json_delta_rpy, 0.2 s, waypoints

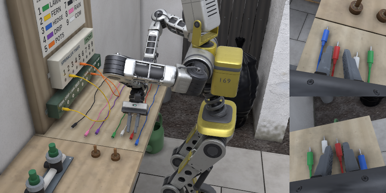R 328 -258 34, 5 -70 -71, -100 -7 0, 21. L 293 242 34, -5 71 -71, 100 7 0, 21. Base. Camera -68 1314 909, 23 -82 -53, -96 -27 0

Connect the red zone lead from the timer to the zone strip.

{"right": {"position": {"x": 1.6, "y": -0.5, "z": -16.7}, "rotation": {"roll": 0.0, "pitch": -0.1, "yaw": -0.3}}, "left": {"position": {"x": -0.2, "y": 0.2, "z": -17.8}, "rotation": {"roll": 0.1, "pitch": -0.5, "yaw": -0.8}}, "base": {"forward": 0.2, "left": 0.0, "turn_left": 0.0}}
